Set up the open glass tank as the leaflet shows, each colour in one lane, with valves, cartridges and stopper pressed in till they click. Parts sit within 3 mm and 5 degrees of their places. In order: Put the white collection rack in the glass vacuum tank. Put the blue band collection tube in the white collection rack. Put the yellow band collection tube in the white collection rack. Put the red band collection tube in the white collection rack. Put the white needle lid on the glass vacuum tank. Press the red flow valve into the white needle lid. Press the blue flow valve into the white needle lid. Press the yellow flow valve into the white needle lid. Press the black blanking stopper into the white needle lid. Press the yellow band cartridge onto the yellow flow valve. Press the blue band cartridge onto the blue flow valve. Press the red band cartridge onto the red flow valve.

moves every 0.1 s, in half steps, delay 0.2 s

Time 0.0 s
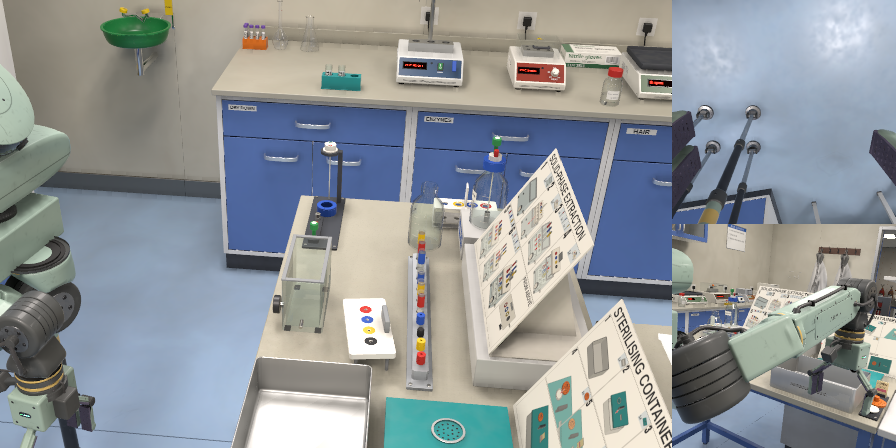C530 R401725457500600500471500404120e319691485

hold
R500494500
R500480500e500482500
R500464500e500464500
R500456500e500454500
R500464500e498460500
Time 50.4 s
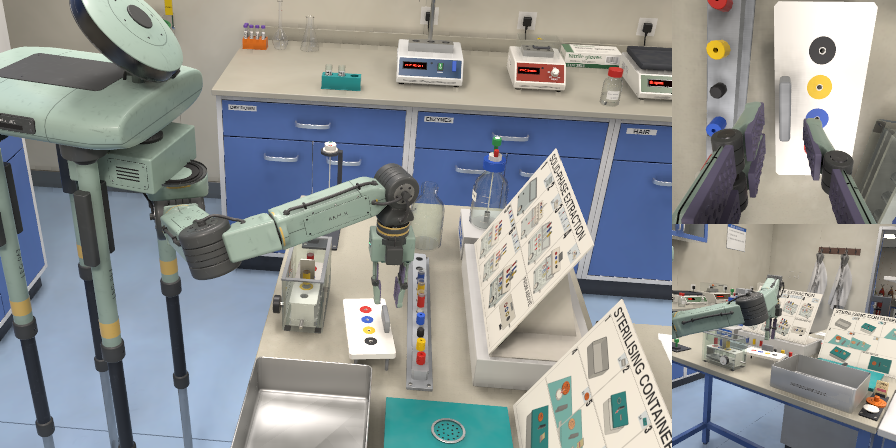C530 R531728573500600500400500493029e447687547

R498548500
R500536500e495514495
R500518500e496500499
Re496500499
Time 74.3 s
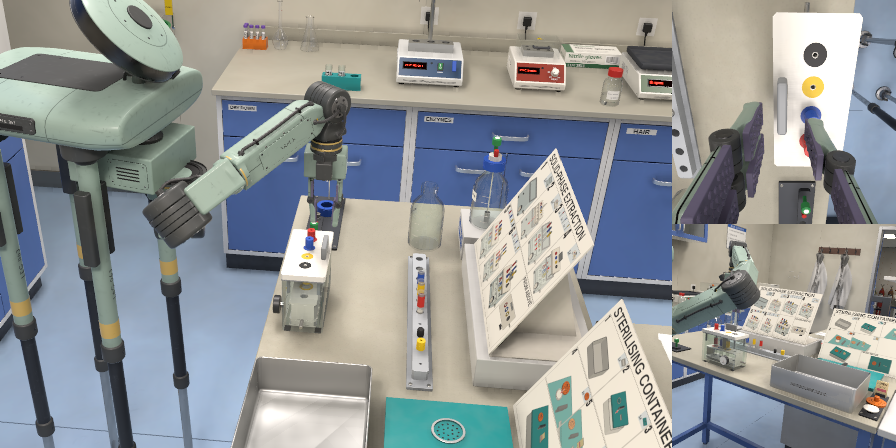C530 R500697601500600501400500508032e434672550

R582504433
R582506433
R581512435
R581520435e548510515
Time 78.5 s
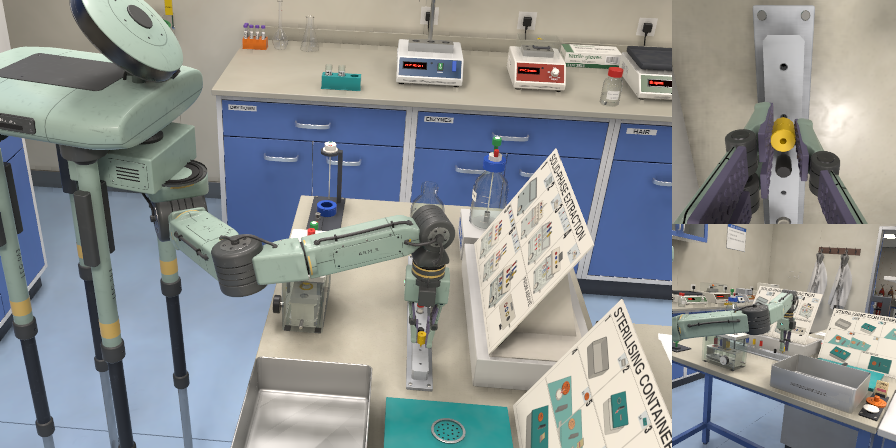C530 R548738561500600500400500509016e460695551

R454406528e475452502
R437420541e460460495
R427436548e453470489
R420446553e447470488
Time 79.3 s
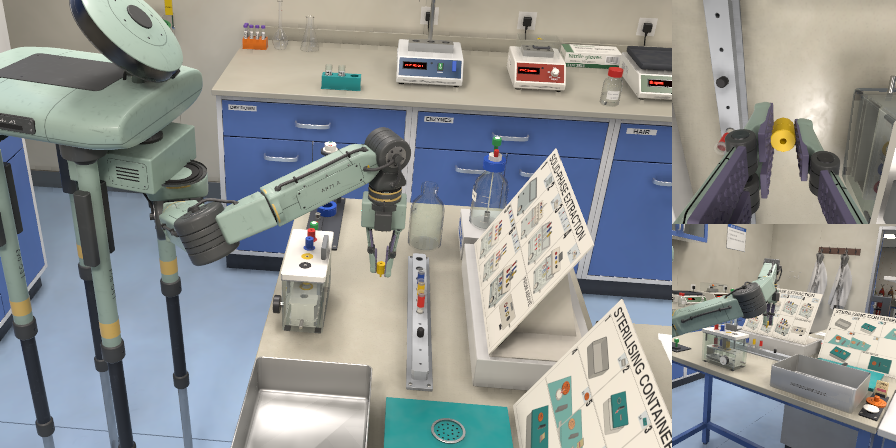C530 R525709577501600499400501509016e446680549

R408480560e448486494
R408490560e448492494
R410500559e452494495
R417516556e454500493
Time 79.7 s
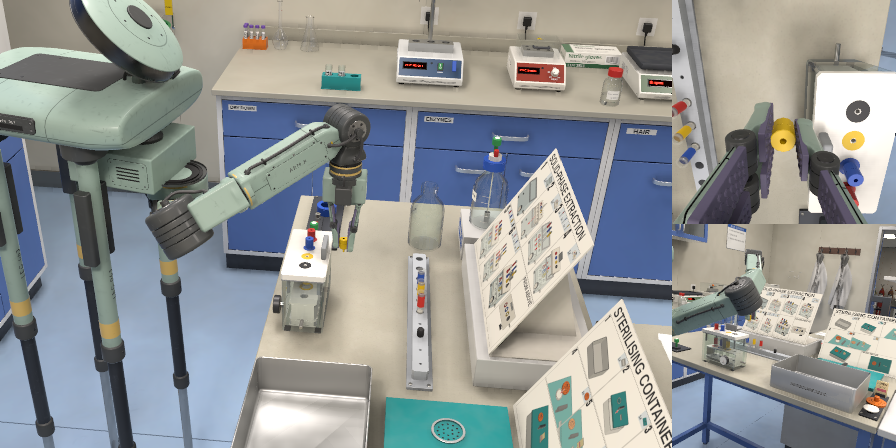C530 R503703591501600499400501508016e431676548

R432530546
R459538527
R483540510
R500526502
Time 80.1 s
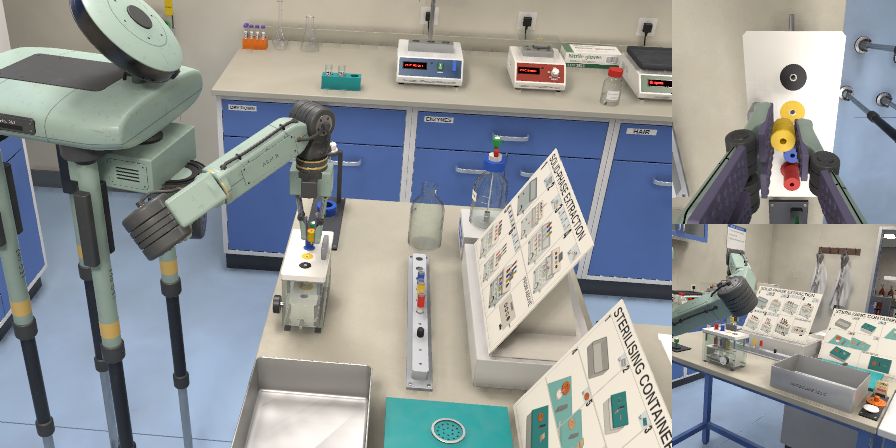C530 R490707600501600499400501508016e424676547

hold
hold
hold
R500510500
R500520500
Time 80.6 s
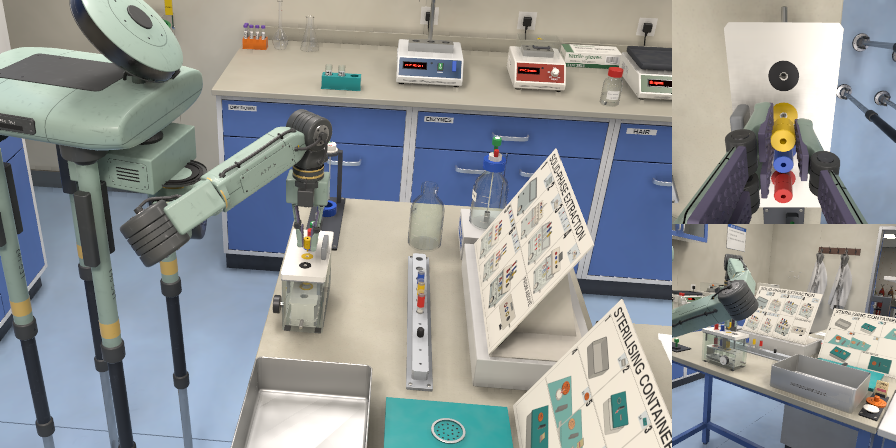C530 R489711600500600500400500509016e423679545

R500522500
R500518500
R498518500
R500520500
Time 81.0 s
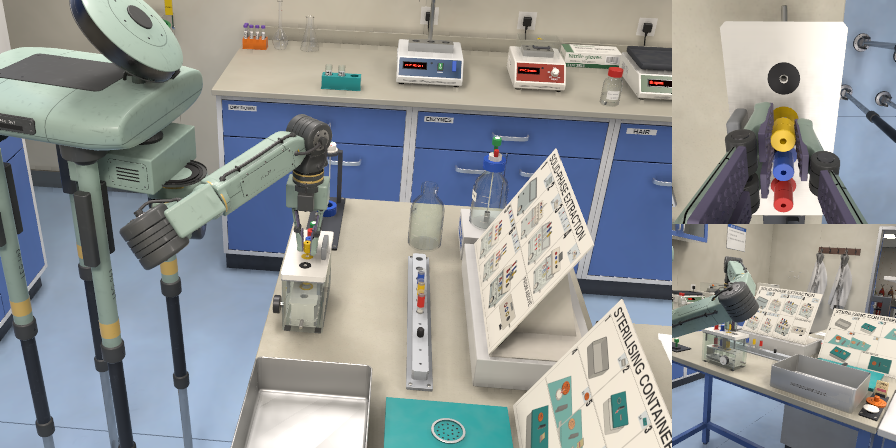C530 R489715600500600500400500509016e423680545

R500524500
R500526500
hold
R500520500
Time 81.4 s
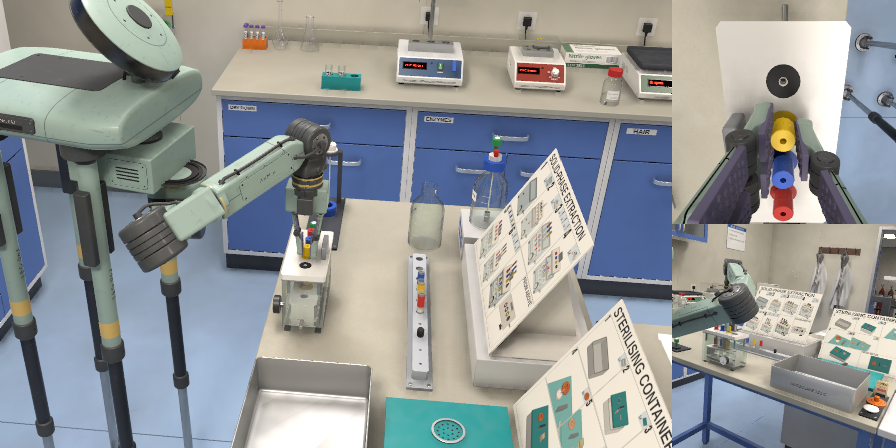C530 R489717600501600500400501509016e423681544

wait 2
R500510500
R500502502500498502512
R500500502
hold
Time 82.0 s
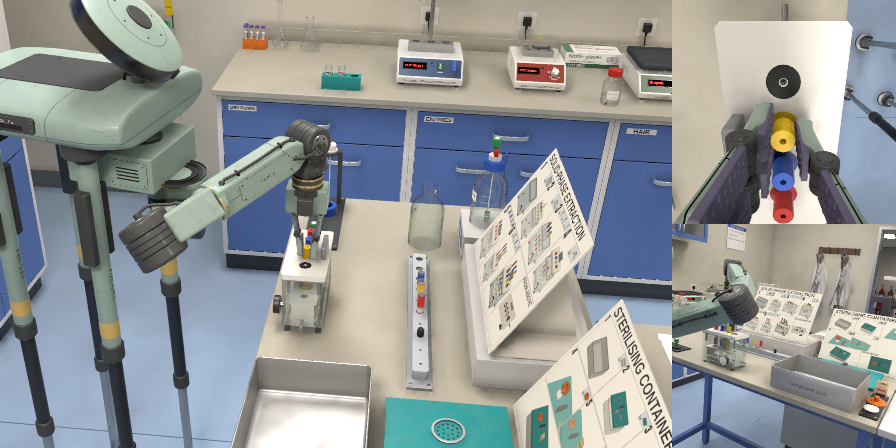C530 R489717600500600500400500509016e423681544

hold
hold
hold
hold
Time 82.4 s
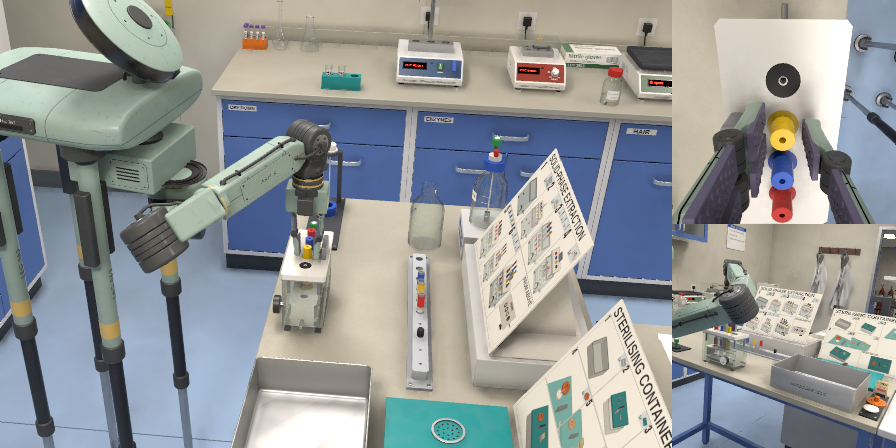C530 R489717600500600500400500508028e423681544

hold
R500480498
R500458498
R502430499
R509416496500500500504
R537428484
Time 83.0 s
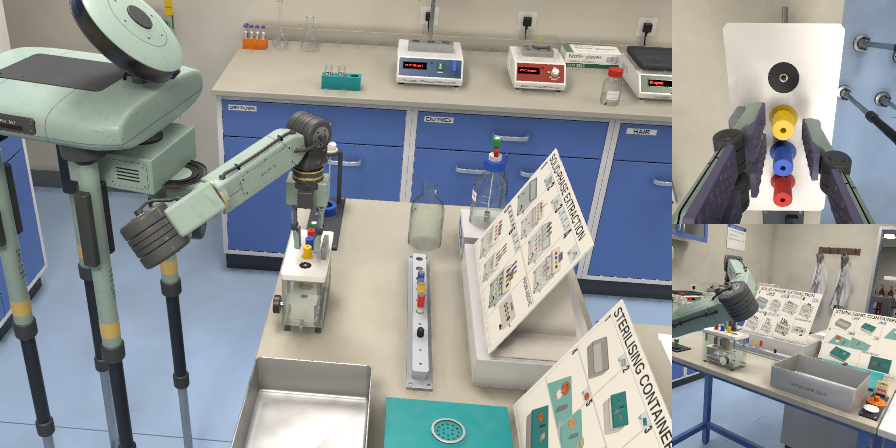C530 R489708600500600500400500508028e424678546

R567456469
R588480457
R597494455e558494514
R597502455e558496516
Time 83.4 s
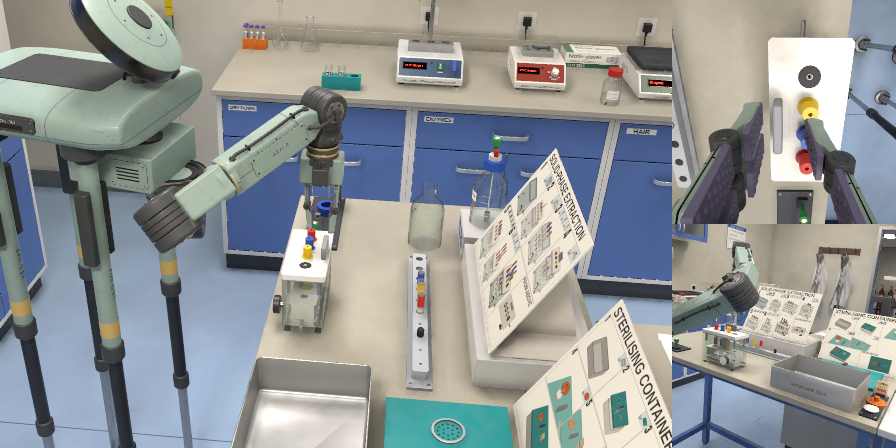C530 R499697596500600500400500508032e429673549

R599504454e561500519
R597512455e561508519
R597518455e563512519
R593532456e560518516
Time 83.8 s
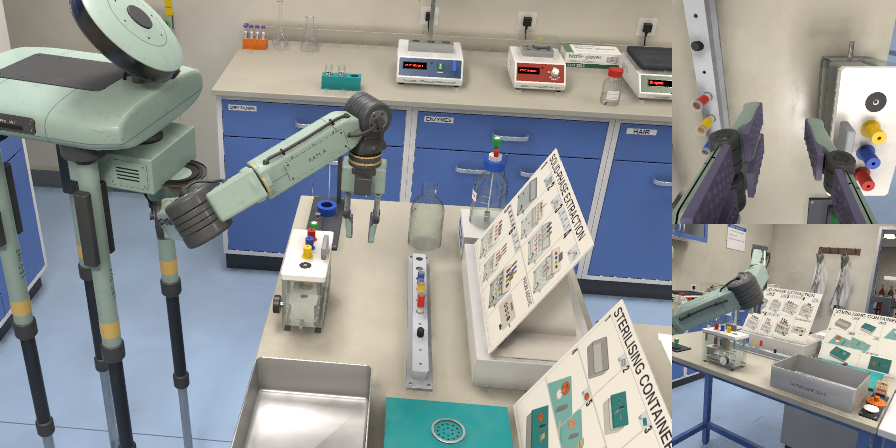C530 R519698586499600501400499508032e442673552

R588546459e556524513
R579562461e549532510
R567576467e540540503
R554590474e528546496
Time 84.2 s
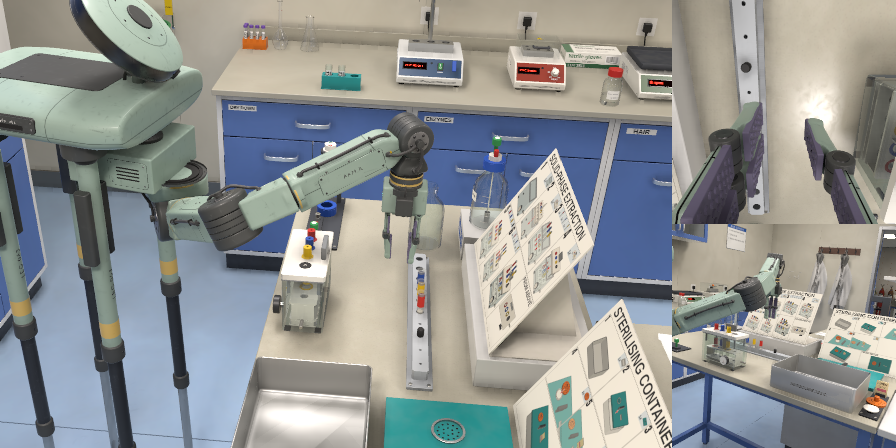C530 R538705577499600501400499508032e455676556

R540598481e517548490
R526602488e508548485
R516596493e500546484
R507574497e497538485
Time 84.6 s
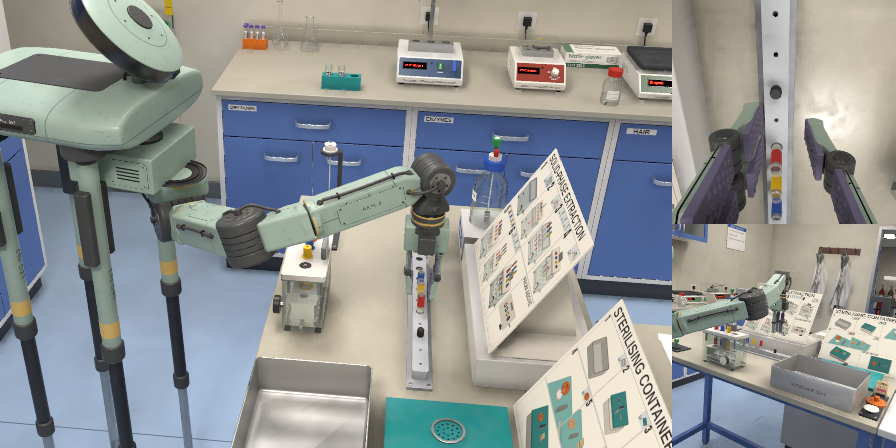C530 R548726572499600500400499508032e463688555

R502550500e496528489
R500524500e497510495
hold
hold
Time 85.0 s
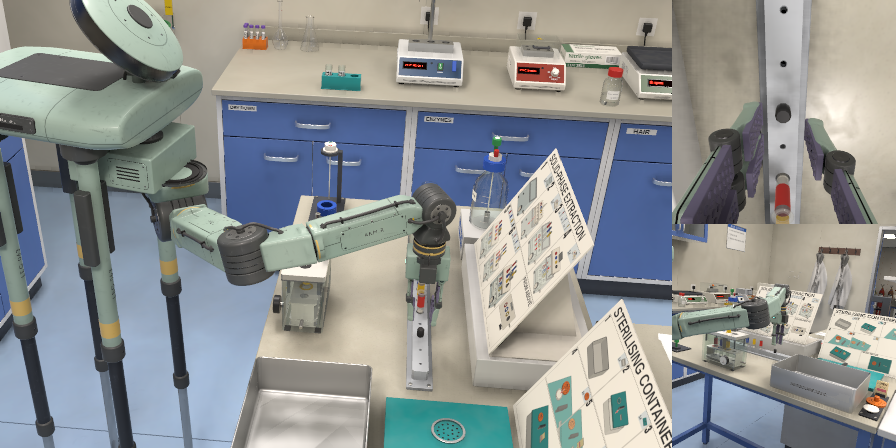C530 R549737572500600500400500508032e462693553

hold
R500518500
R500536500
R500542500
R500536502
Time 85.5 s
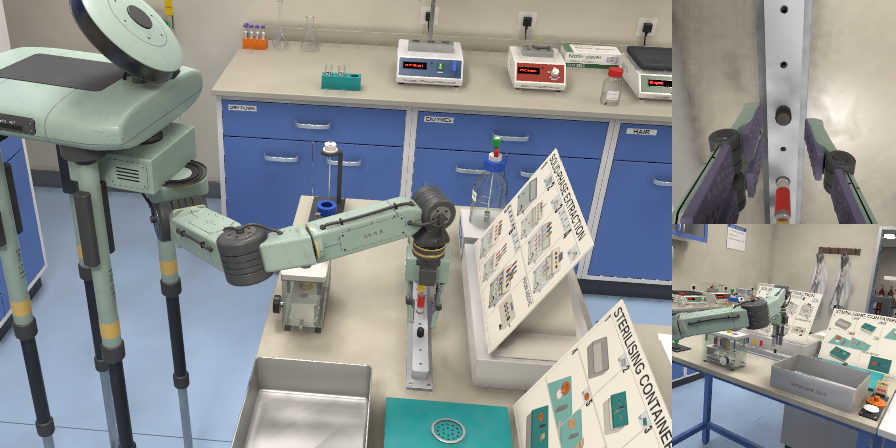C530 R549740572500600500400500508032e462695552

R500522500
hold
R500500500
R500500502500502500468
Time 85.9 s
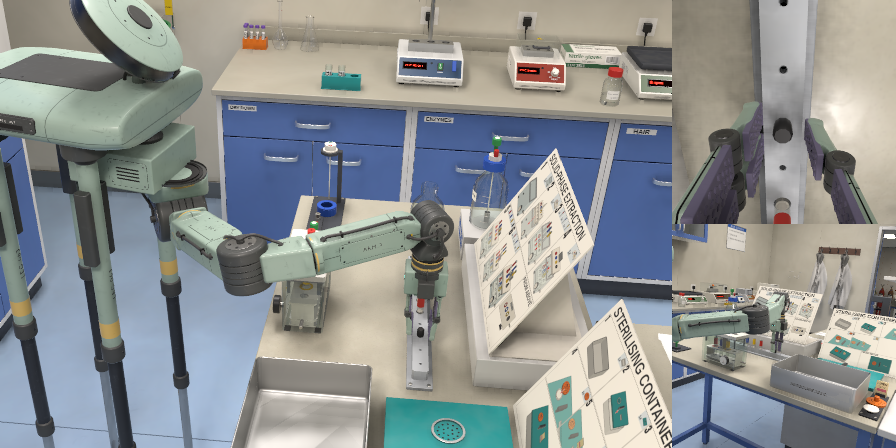C530 R549746572500600500400500508032e462698552

R500500500
hold
hold
hold
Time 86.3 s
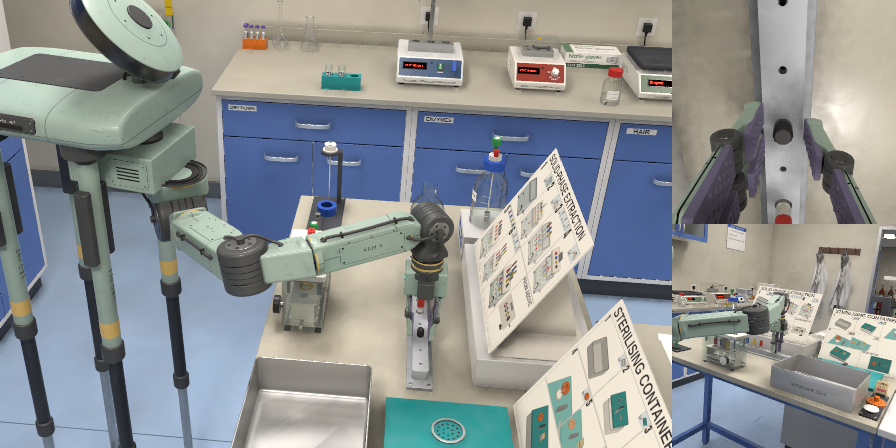C530 R549746572500600500400500509028e462698552

hold
hold
hold
hold
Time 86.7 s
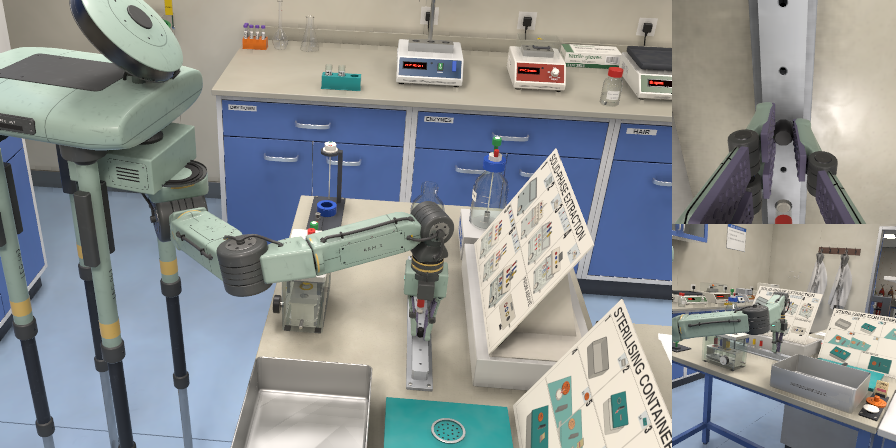C530 R549746572500600500400500509013e462698552

hold
R500482500
R498460500
R494432501e498464508
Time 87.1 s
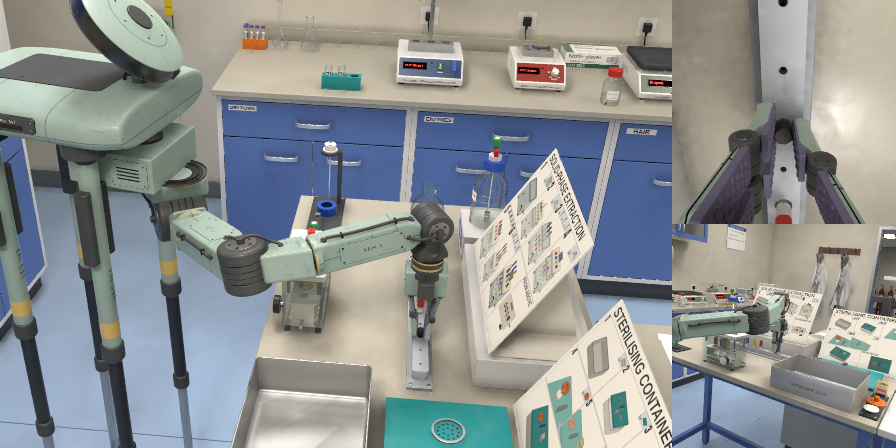C530 R549746572500600500400500509012e462698552

R489414504e495452511
R475404509e486446509
R460406513
R440420519
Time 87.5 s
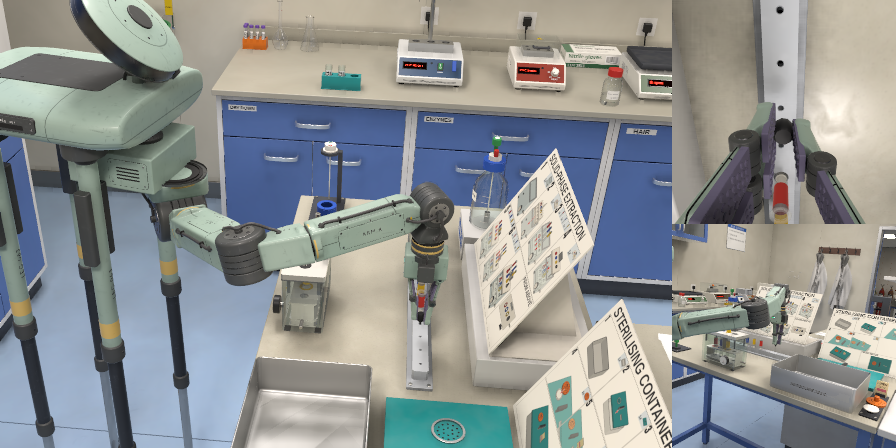C530 R548733572500600500400500509012e462691553

R427432524
R418442526e442470484
R414450527e438472485
R411458528e438480485
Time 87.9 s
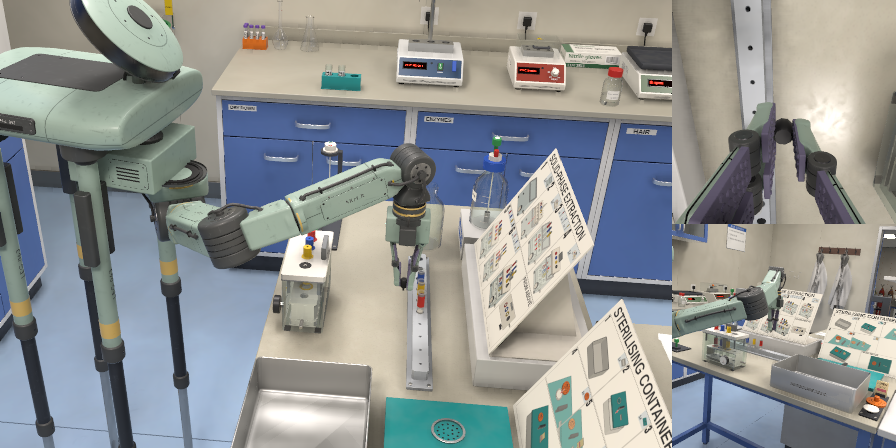C530 R537716576501600499400501509012e454683552

R409462530e437484487
R404470531503500503500e433486488
R402478532
R402488530
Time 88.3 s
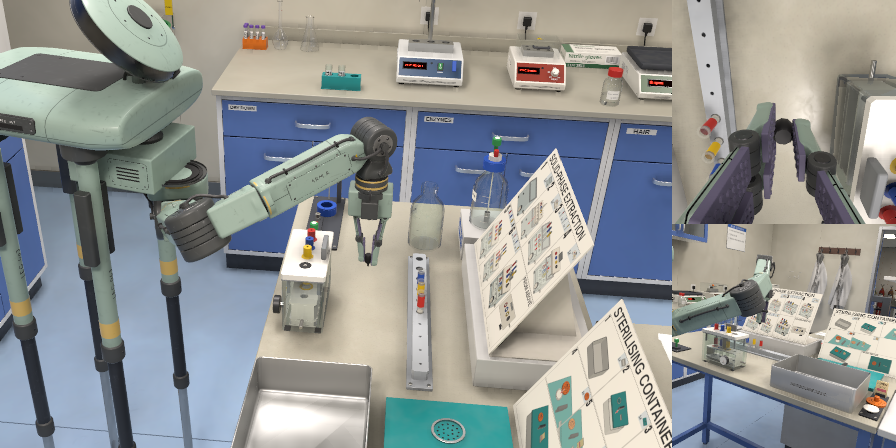C530 R515705583501600499400501509012e436677548

R402498530
R415518527
R433534521
R462540512
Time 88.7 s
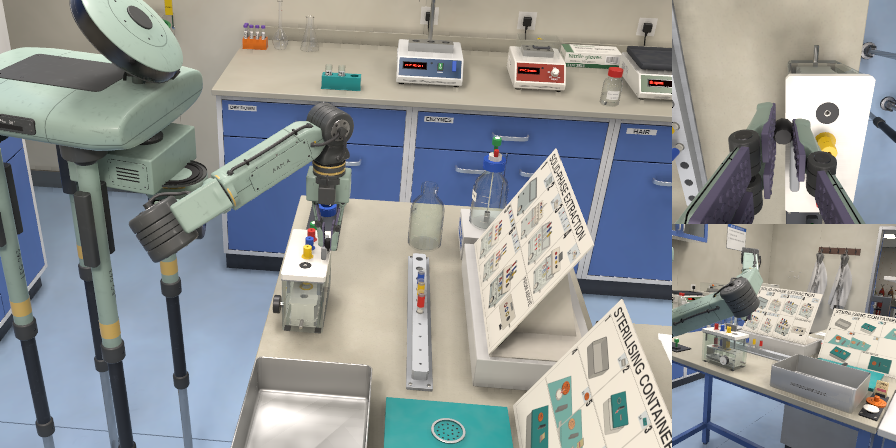C530 R497703588501600500400501509012e425677546

R485536505
R498524501e495506497
hold
hold
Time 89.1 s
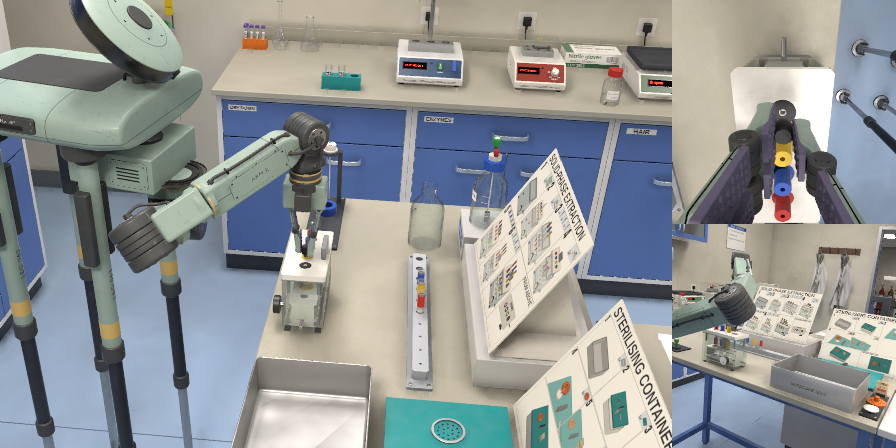C530 R488710591500600500400500509012e418682544

hold
R502510500
R501520502
R502522500
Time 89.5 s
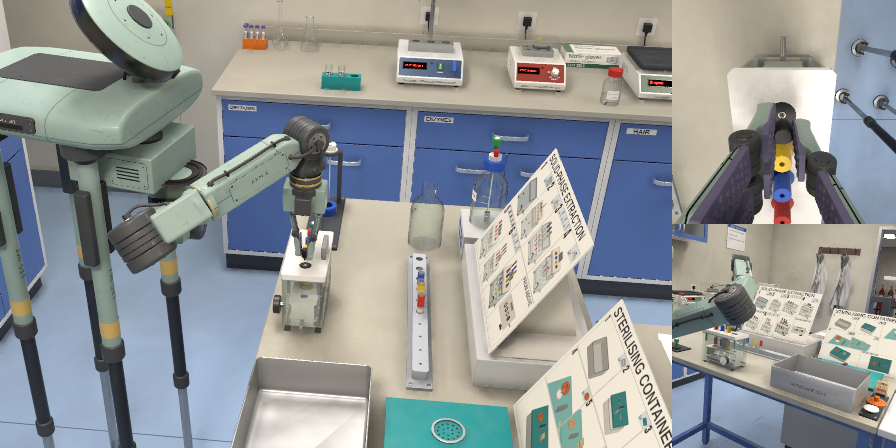C530 R488711591500600501400500509012e418682544

R500518500
R500516500
R500516500
R500516500
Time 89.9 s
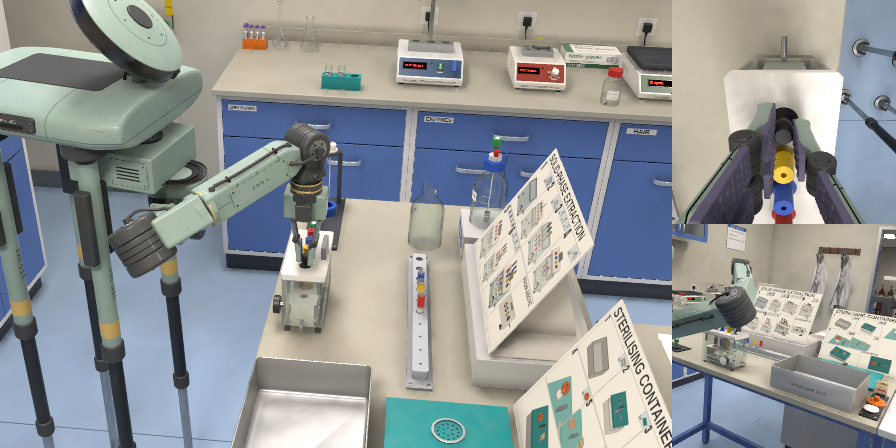C530 R488716592500600501400500509012e418684543

R500520500
R500522500
hold
hold
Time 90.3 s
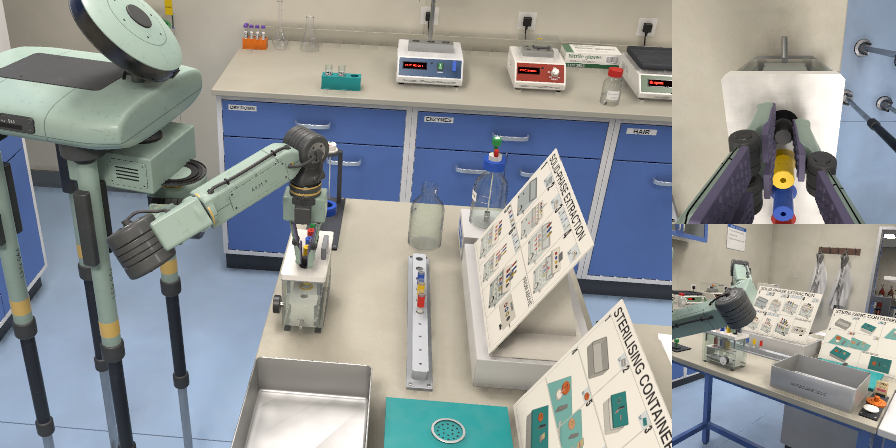C530 R488717591501600500400501509012e417684543

R500510500
R500502500500498502516
R500500502
R500498502500500500500
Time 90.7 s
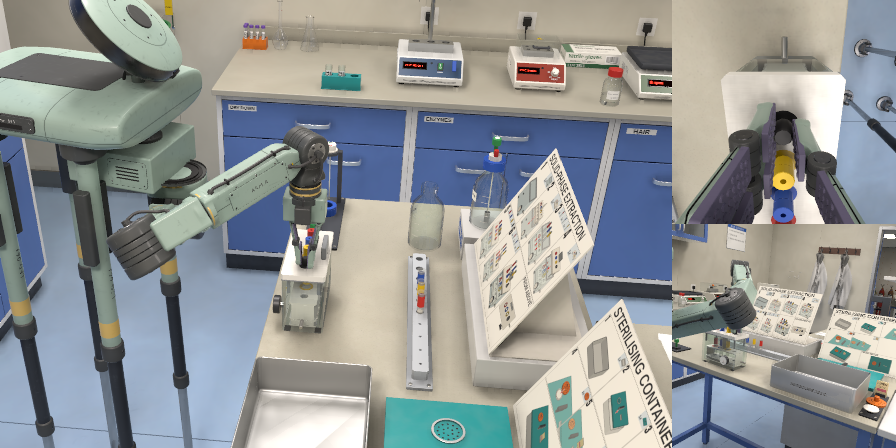C530 R488717591500600500400500509012e418684543

hold
hold
hold
hold
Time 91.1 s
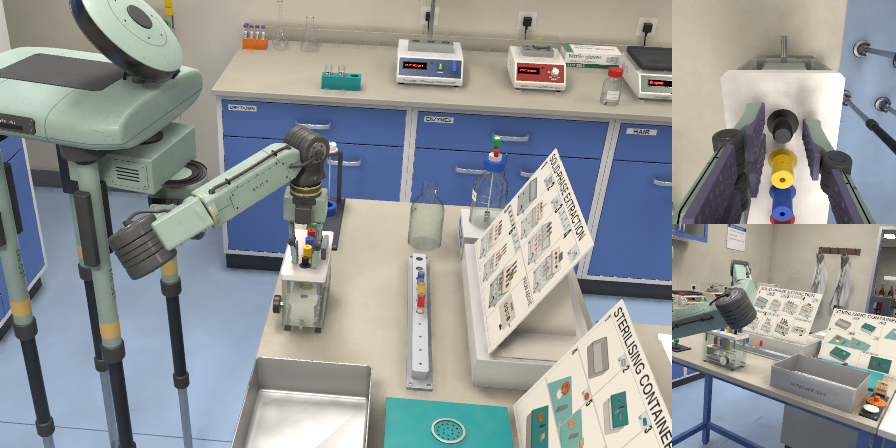C530 R488716592500600500400500508028e418684543

hold
R500480498
R502456499
R506426501
R516412504500500500504
R547428511
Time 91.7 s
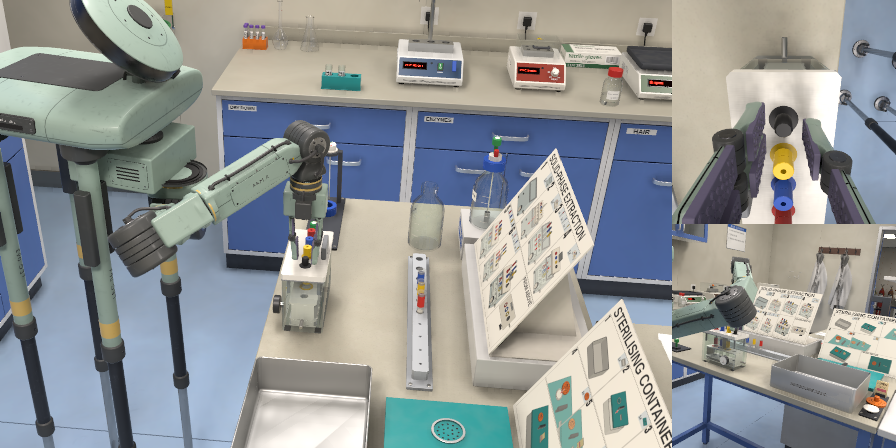C530 R489710591500600500400500508028e419680544

R582460517
R606486523e589466533
R612496522
R611500524
